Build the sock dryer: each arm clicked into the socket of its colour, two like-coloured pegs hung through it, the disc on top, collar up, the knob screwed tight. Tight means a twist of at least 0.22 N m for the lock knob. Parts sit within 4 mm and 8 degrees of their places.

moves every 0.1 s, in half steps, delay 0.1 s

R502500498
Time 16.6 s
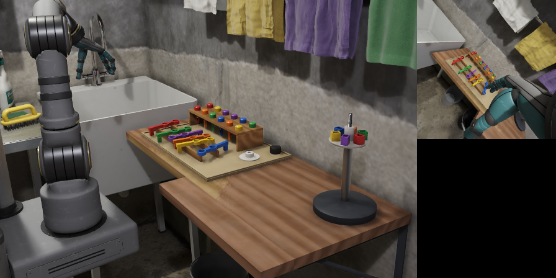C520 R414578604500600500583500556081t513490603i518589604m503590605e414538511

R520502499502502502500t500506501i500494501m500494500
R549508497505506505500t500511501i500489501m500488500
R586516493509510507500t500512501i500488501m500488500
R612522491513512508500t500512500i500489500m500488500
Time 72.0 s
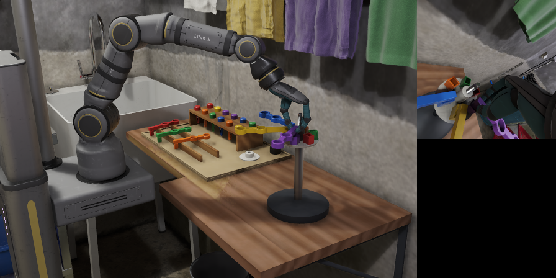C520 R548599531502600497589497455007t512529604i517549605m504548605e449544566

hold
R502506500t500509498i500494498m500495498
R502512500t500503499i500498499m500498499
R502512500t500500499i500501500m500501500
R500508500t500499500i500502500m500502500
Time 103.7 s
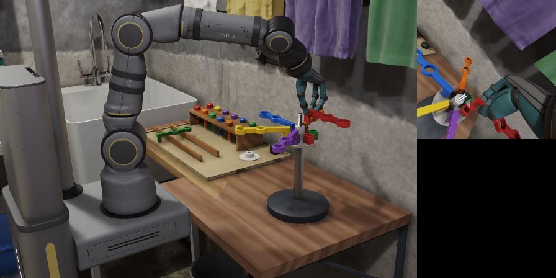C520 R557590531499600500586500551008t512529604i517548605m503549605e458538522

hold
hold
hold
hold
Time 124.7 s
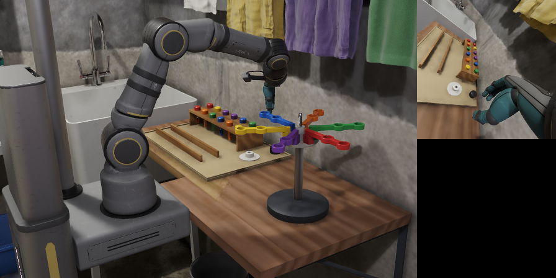C520 R540608599500600506511494599033t513517605i517562605m504563605e474544532

R456538615496506499500
R456538615
R456536615496506499500
R456536615
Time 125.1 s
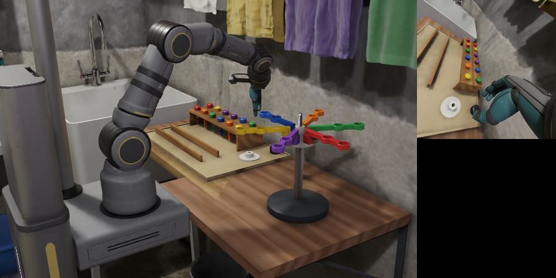C520 R532615620500600503514497599033t513517605i517562605m504563605e475547539

R456538615496504499500
R459542611498504502500
R460546604498506502500
R472554573498504500500
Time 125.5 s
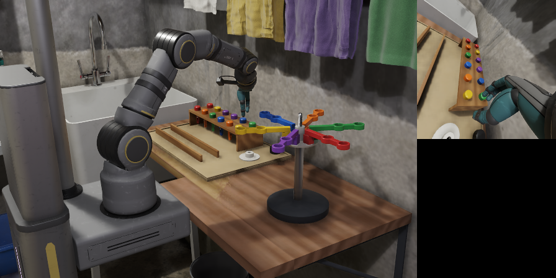C520 R524622640500600501516499599033t513517605i517562605m504563605e477553551

R482560542
R496544516
R499522504
hold
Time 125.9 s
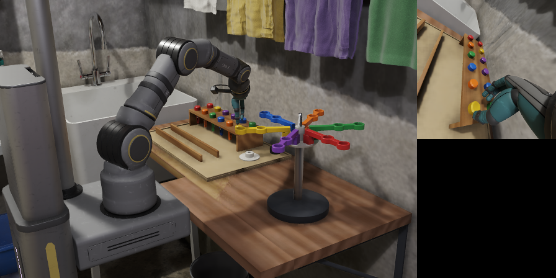C520 R521631648500600500518500598033t513517605i517562605m504563605e478559559

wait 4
R501498496
hold
hold
hold
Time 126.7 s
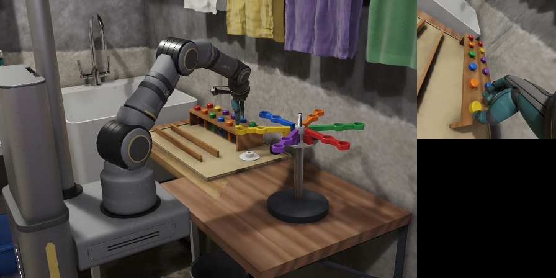C520 R521631647500600500518500598033t513517605i517562605m504563605e478559559

R502510498
R502522500
R502530500
R500530500500502502500
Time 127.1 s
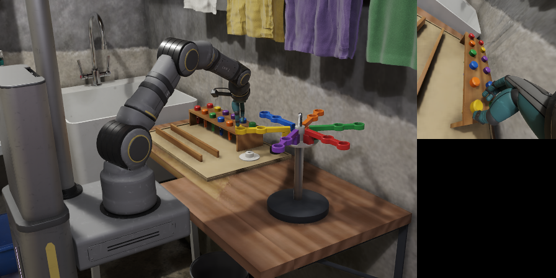C520 R521633647500600500518500598033t513517605i517562605m504563605e479560559

R500520498
R500510498
hold
hold
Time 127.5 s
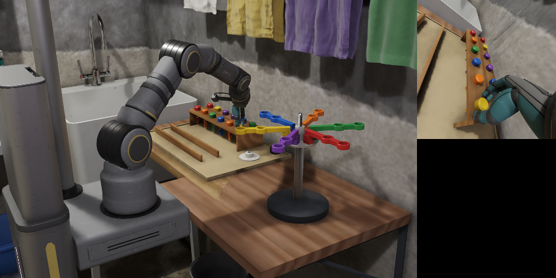C520 R521637647499600500519500598033t513517605i517562605m504563605e479561560

hold
Rt500507500i500495500m500495500
hold
Rt500507500i500495500m500495500
Rt500505500i500495500m500495500
Rt500503500i500495500m500495500
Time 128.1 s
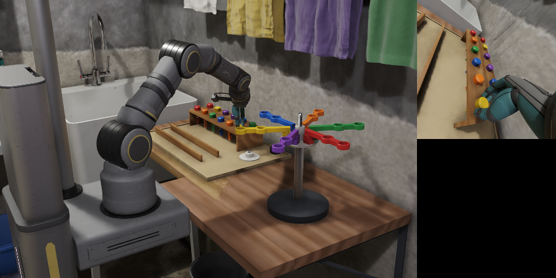C520 R521637647499600500519500598022t513523605i517558605m504557605e479561560

Rt500502499i500499500m500499500
Rt500510497i500495499m500499499
Rt501518494i500491497m500496498
Rt502522492i500487495m500494497
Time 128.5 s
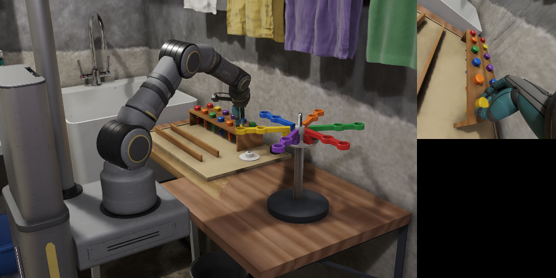C520 R521637647499600500519500598019t513524605i518556606m504556605e479561560

Rt502520493m500493497
R500484498t503520493m500493497
R500458498
R502430498i498487496
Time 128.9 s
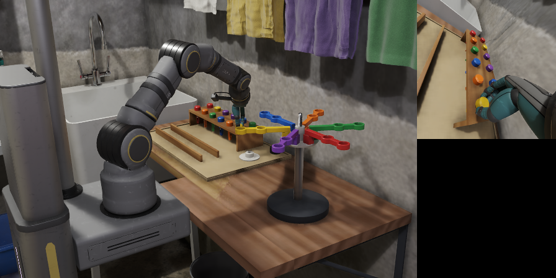C520 R521636647499600500519500598017t512526604i519555605m503556605e479561560

R502408498
R502402482
R504406454
R506416422
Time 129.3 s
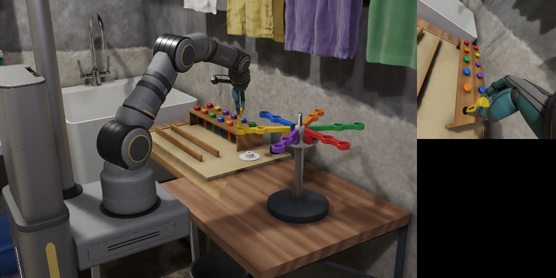C520 R521620646500600500519500598018t512526604i517556605m503555605e476557558

R507426400
R507434388
R508438384
R508438382500498500500
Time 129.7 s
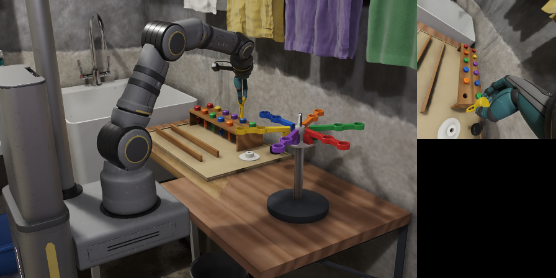C520 R522607629500600500519500598018t512526604i517556605m503555605e471547546

R508436382
R508438382
R510438382
R510440382
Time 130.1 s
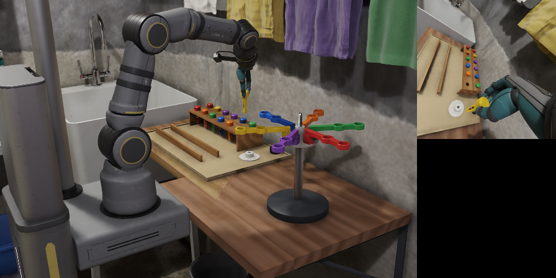C520 R524596608500600501518499598018t512526604i517556605m503555605e463540534

R510442380
R508444380
R510446378
R511450376
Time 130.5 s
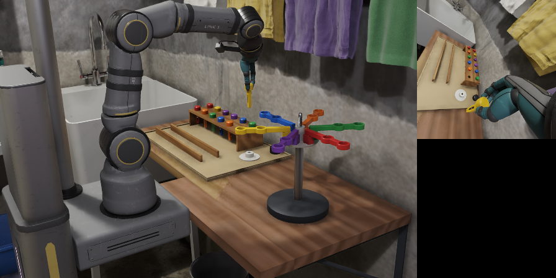C520 R525586587500600501518499598018t512526604i517556605m503555605e454538526

R511454374
R511462372
R511470372
R511482370
